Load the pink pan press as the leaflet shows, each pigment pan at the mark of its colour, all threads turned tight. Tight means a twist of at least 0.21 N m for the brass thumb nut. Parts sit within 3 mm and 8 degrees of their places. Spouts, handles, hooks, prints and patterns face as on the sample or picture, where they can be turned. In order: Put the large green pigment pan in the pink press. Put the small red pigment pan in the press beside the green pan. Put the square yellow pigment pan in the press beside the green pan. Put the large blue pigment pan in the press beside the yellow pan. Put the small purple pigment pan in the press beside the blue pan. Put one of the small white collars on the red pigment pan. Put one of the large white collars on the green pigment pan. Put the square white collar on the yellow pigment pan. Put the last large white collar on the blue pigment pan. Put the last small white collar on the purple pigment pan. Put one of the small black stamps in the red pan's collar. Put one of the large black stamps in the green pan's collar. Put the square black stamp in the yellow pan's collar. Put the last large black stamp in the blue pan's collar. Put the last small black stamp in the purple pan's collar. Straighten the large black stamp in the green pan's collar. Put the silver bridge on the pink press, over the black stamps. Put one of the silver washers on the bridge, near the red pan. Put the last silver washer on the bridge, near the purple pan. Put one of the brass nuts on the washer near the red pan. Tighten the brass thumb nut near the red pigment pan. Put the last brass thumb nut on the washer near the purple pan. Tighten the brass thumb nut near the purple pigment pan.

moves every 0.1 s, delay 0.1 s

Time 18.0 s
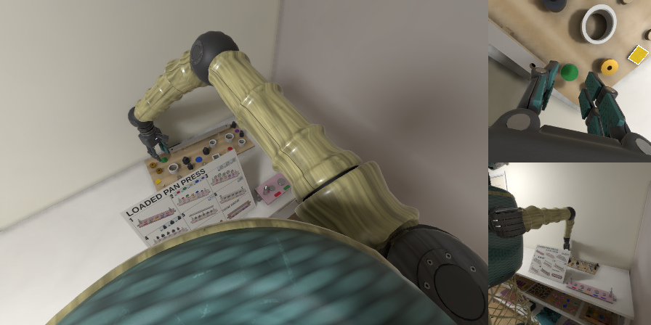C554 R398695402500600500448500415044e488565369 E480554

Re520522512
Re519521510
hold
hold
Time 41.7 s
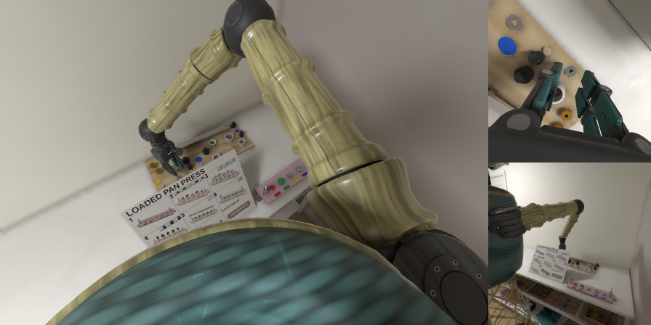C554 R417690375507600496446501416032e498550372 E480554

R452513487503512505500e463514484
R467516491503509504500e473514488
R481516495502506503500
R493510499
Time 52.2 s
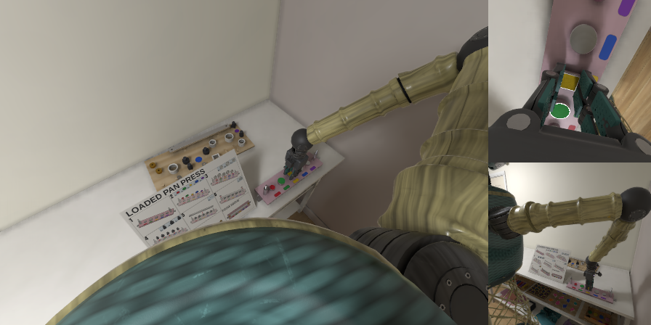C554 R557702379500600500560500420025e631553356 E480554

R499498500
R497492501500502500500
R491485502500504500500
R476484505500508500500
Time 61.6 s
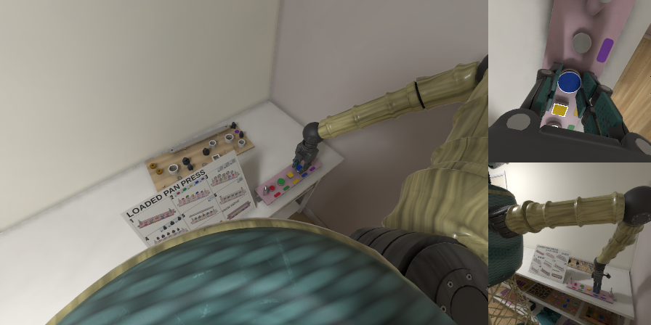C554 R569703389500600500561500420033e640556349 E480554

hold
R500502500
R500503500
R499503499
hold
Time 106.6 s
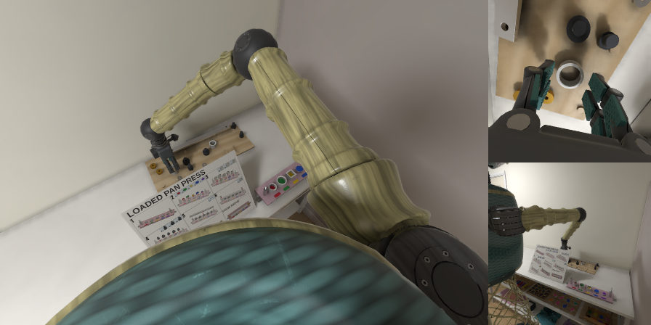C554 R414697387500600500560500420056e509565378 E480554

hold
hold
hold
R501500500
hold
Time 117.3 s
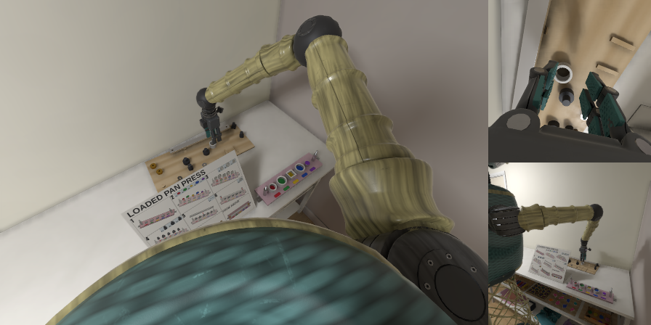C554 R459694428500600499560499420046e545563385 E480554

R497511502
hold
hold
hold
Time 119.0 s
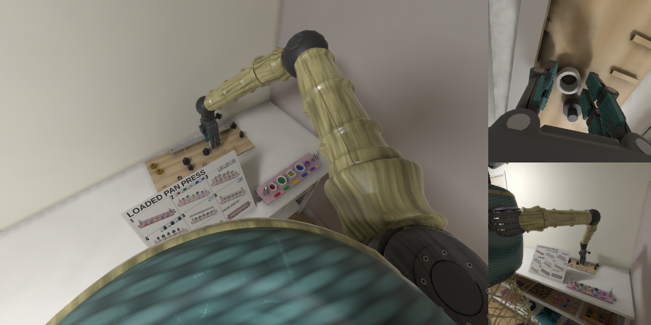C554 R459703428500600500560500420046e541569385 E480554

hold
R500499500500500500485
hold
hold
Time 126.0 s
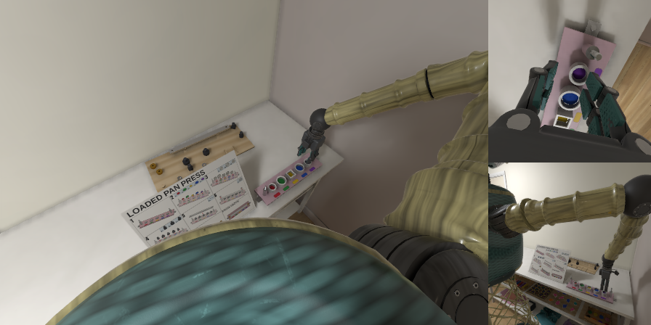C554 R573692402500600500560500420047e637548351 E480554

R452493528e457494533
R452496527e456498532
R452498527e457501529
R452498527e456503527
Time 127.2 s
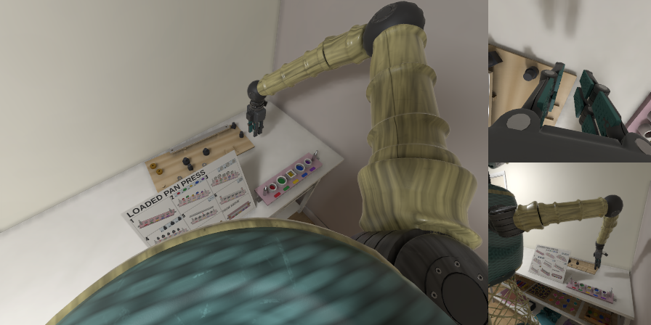C554 R510689438500600499561499420028e580555381 E480554

R466510520
R480514512
R491510506
hold
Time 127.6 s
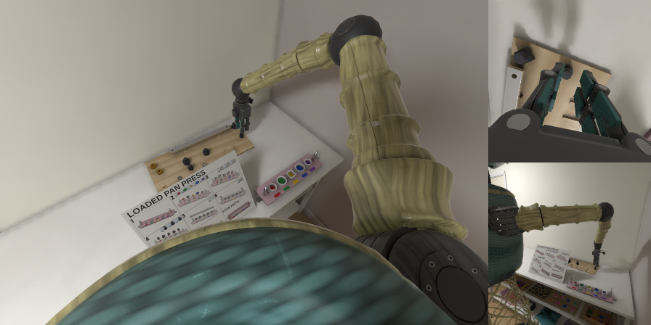C554 R497694446500600499561499420028e568562384 E480554

R500500499
hold
hold
hold
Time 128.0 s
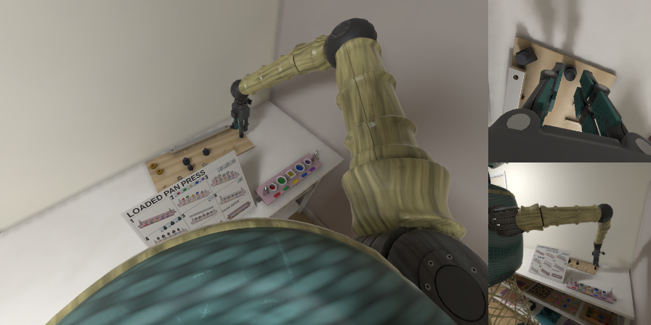C554 R496694446500600500561500420028e568562384 E480554

R501499500
R502499499
hold
hold
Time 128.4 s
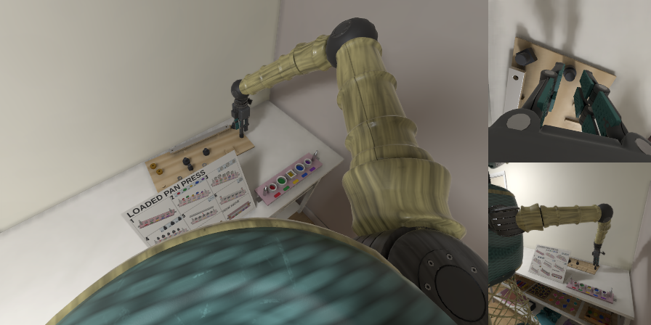C554 R497694446500600500561500420028e568561384 E480554

hold
R499504500
R499510500
R500515499
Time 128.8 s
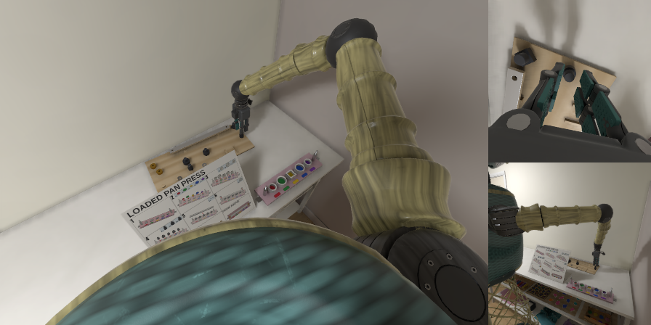C554 R497696446500600500561500420028e567563384 E480554

R500516499
R500512500e499511501
R500508500
hold
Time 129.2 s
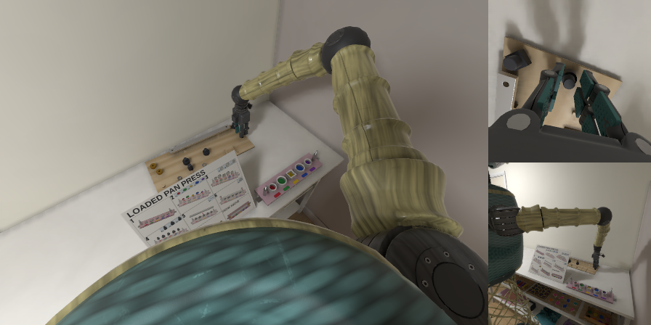C554 R497702446500600500560500420028e567567384 E480554

hold
R499499500500500500481
hold
hold
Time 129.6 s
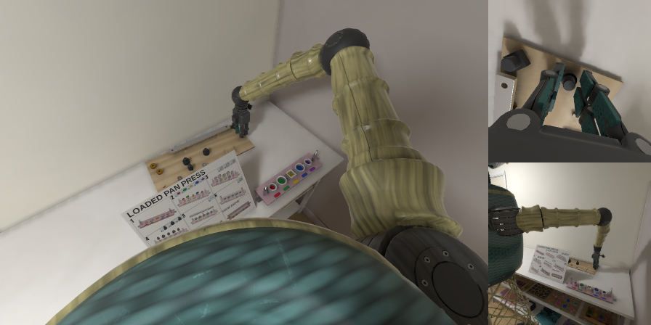C554 R497702446500600500560500420014e567567384 E480554

hold
hold
hold
R502493494
R505486488
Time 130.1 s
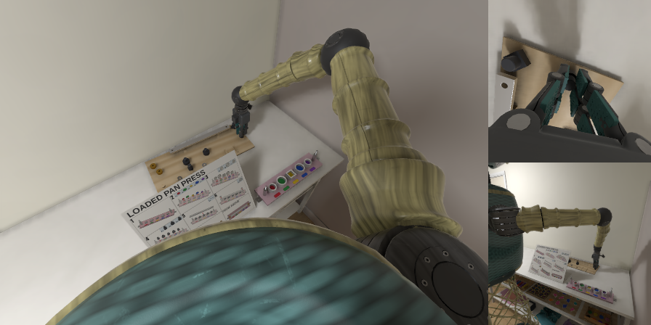C554 R497702445500600500560500420014e567566384 E480554

R511482475
R516485462e525473493
R518489456e526474492
R519492454e525476491
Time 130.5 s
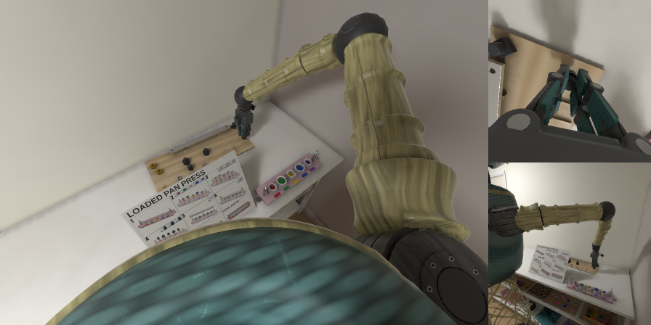C554 R503695433500600501560501420014e577554382 E480554

R519494454e523479491
R520495452e521480491
R520495452e519481491
R520495452e520482490
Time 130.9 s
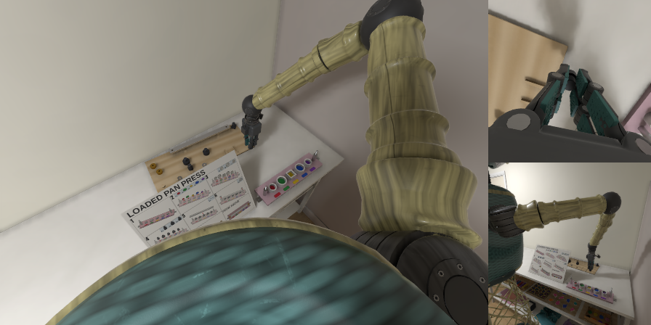C554 R511693413500600500560500420014e586545377 E480554

R520495453e519484490
R519496453e519484490
R519496453e519486490
R520496453500500500500e518489490
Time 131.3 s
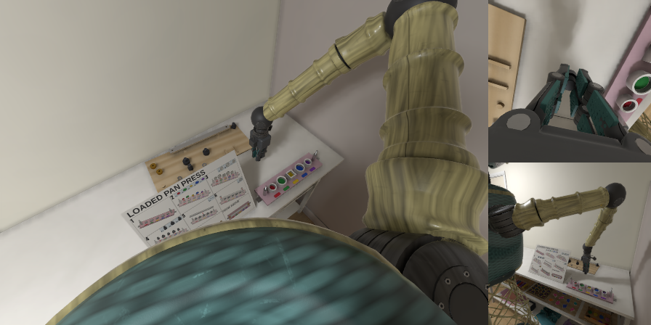C554 R520691392500600500560500420014e594538373 E480554

R520496453e519492490
R519497453e521496490
R519501455e521502491
R517506460e518507494
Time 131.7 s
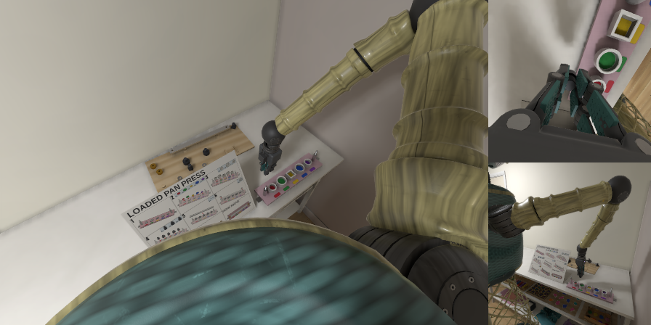C554 R530689372500600501560501420014e604536369 E480554

R511509472e512510498
R506511485
R502508494
hold
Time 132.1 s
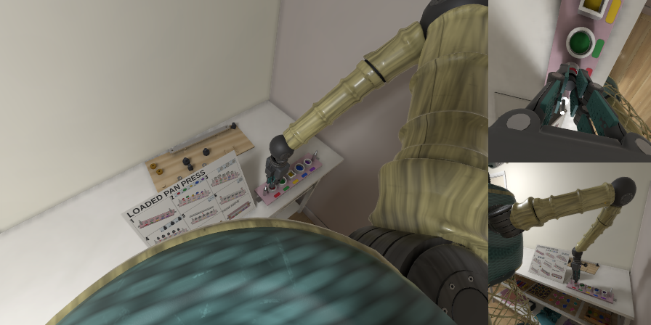C554 R534694361500600500560500420014e607541368 E480554

hold
hold
R500500500
hold
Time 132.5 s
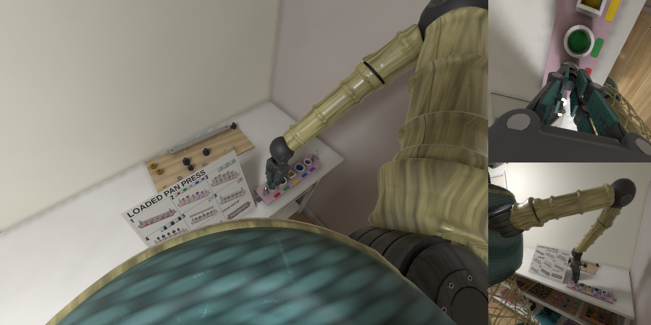C554 R534694361500600500560500420014e607541368 E480554

hold
R499500500
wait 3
R500501500
R500502499
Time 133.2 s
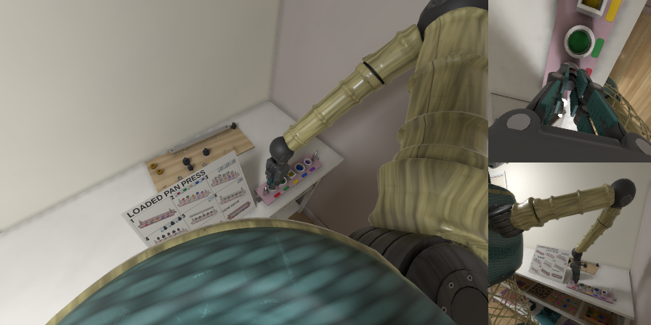C554 R534694361500600500560500420014e607541369 E480554

R499503499
R499504500
R500505500
R500505499
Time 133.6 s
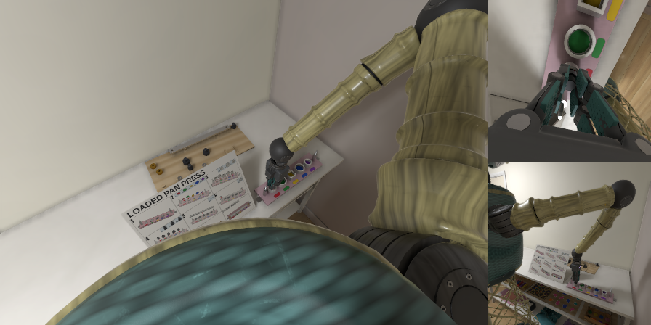C554 R534696361500600500560500420014e606542369 E480554

R500505499
R500505500
R499504500
hold
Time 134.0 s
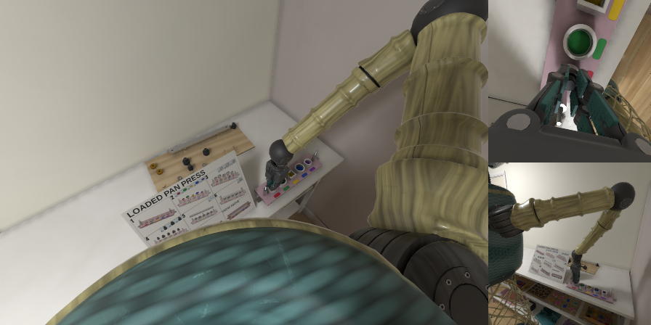C554 R534698361500600500560500420014e606544370 E480554

hold
hold
R500501499500500500510
hold
hold
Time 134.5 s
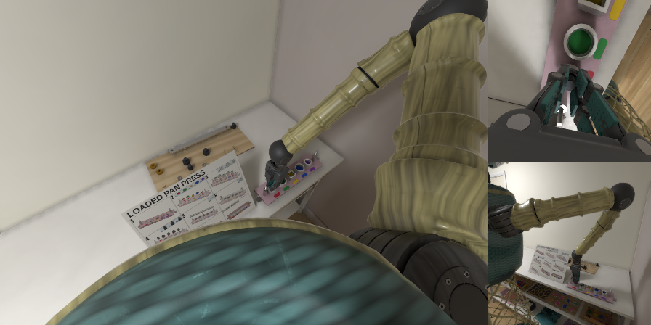C554 R534698361501600500560500420020e605544370 E480554

hold
R500494500
R500483500
R498473501e508479490
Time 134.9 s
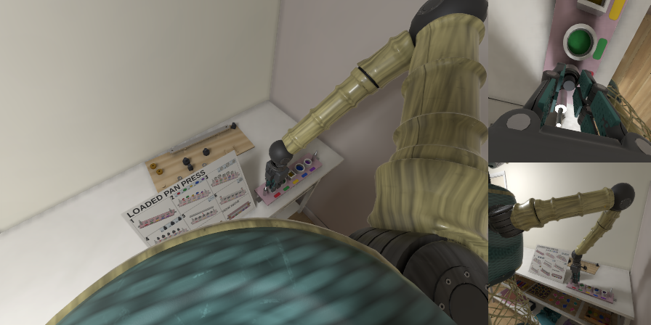C554 R534697361500600500560500420024e606541369 E480554

R494467504e506474489
R486468512e494474494
R475475523e478478503
R466487532e469488510
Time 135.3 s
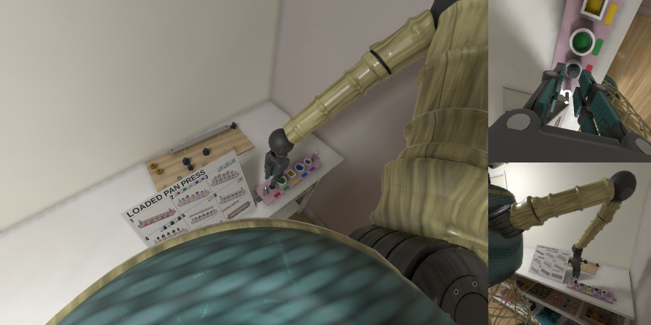C554 R530683366500600501560500420024e603531367 E480554

R460496536e463498515
R459501537499500500504e463505516
R459503537e463509516
R459506535e464512515
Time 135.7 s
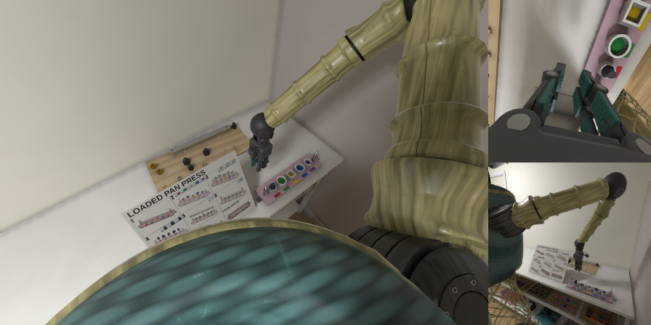C554 R513681381501600499560499420028e587532373 E480554

R457508534e464514514
R455508531e463516513
R453507528e462516512
R451505525e462515510
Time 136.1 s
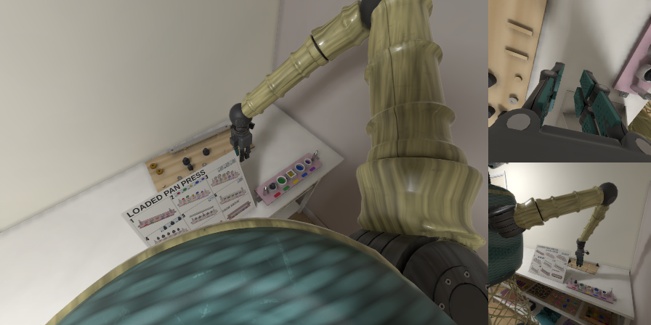C554 R493685395501600499560499420028e570539379 E480554

R451505524e461517509
R451505524e461517507
R451504524e460519506
R451506523e462522505
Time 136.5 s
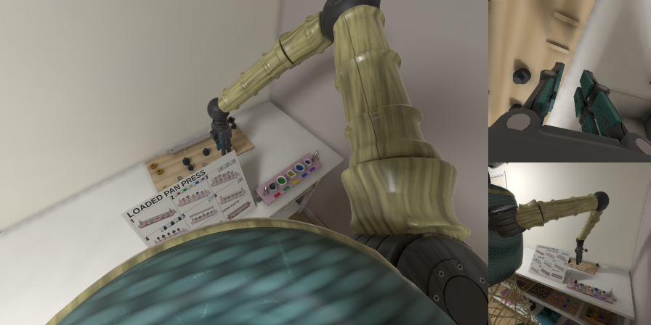C554 R471687406500600499561499420028e553547383 E480554

R452510522e462523503
R462514518e467524502
R476516512e477520501
R488512506e488511500
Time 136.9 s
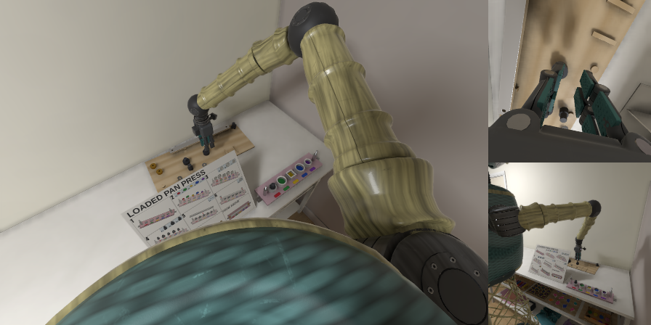C554 R453691414500600499561499420028e539557384 E480554

R497507502e496505500
Re501500500
R501500500501500500500
hold
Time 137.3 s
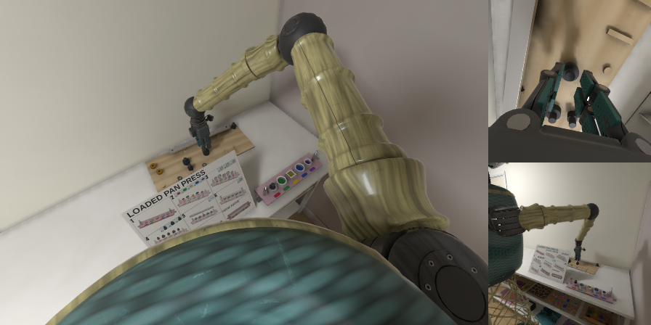C554 R450694415500600499560500420028e537559384 E480554

hold
R501504499
R501510499
R500515500
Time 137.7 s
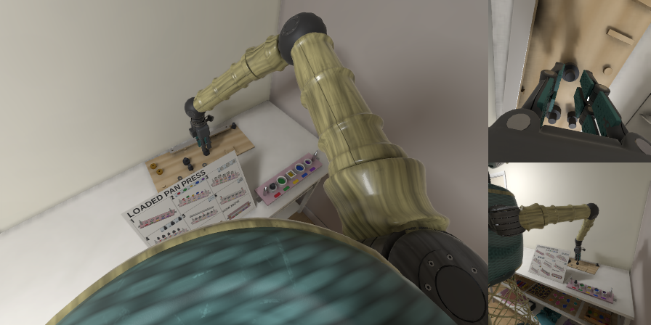C554 R451696415500600500561500420028e537560384 E480554

R499516500
R499513500
R500508500
hold
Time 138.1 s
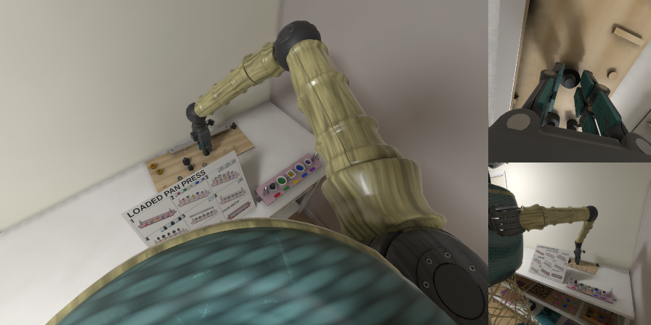C554 R451702415500600500561500420028e535564384 E480554

hold
R500500500500500500481
hold
hold
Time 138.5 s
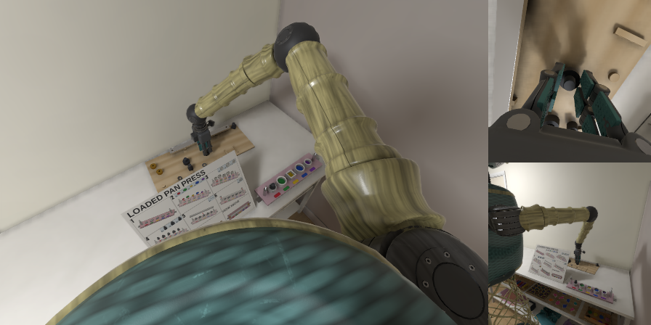C554 R451702415500600500561500420023e535564384 E480554

hold
hold
hold
R505492497e507496501
R512485494
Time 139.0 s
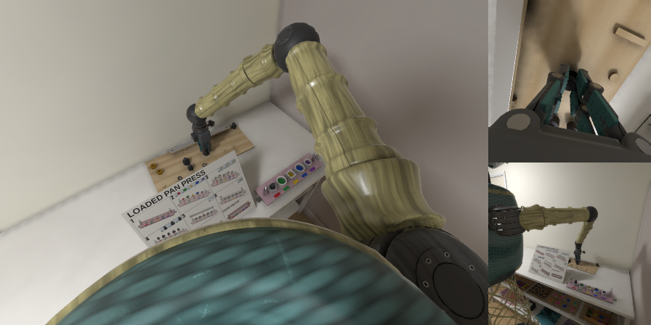C554 R452701415500600500561500420014e536563384 E480554

R524483488
R536485482
R543490478e536476498
R545493477e536482498
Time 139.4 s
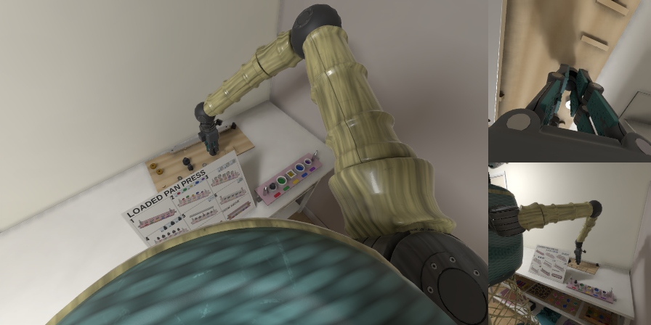C554 R466695408500600501561501420014e548552384 E480554

R545495478e535484497
R546495478e536483495
R546496477e535484494
R546496477e535485493
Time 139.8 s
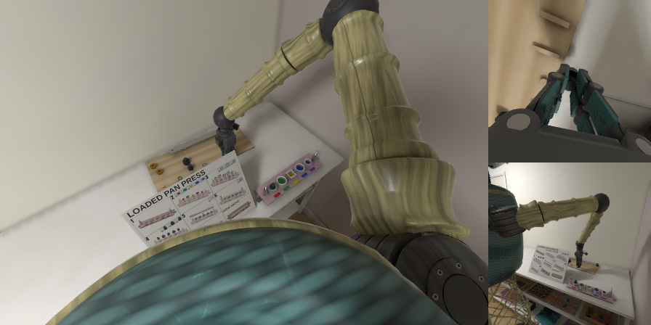C554 R487693398500600500560500420014e564545382 E480554

R545496478e535486492
R545496477e536486490
R545495478e536487489
R546496477e538489488
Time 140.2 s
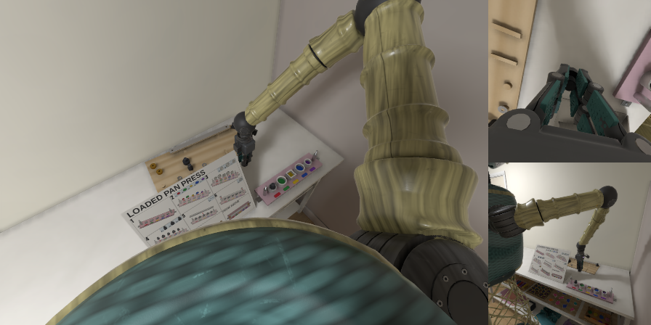C554 R507691389500600500560500420014e580538377 E480554

R546496477
R545496478
R545496478e541493483
R545498478e544496481
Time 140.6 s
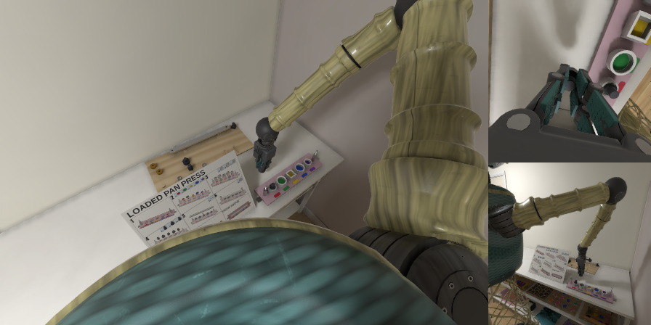C554 R527690379500600500560500420014e598535371 E480554

R544502478
R539505480
R527509486
R514512493
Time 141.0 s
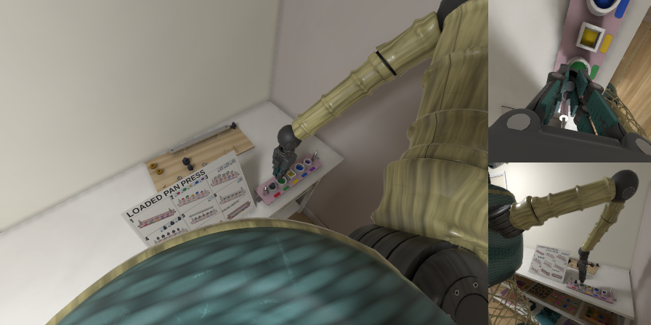C554 R544692371500600500560500420014e612535364 E480554

R505508497
hold
R500499500
hold
